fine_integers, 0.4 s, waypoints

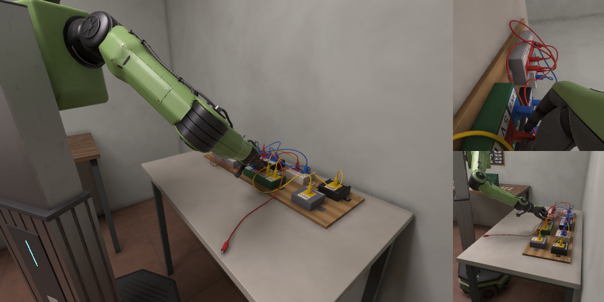R 435 -493 876, 59 -50 -63, 71 70 11, 2, tips 13 38 122, 15 66 128, 6 44 64, -10 38 59. Base. Camera -396 -652 1258, 87 33 -36, 34 -94 -2
43506,-49347,87605,9292,20680,-3016,236,1295,3767,12201,1543,6629,12783,634,4377,6398,-974,3786,5899,0,0,0

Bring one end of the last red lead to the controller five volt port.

44116,-49224,89246,9148,20805,-3461,1362,1456,2740,12397,1487,6710,12529,634,4377,7098,-974,3998,6544,-9,0,1
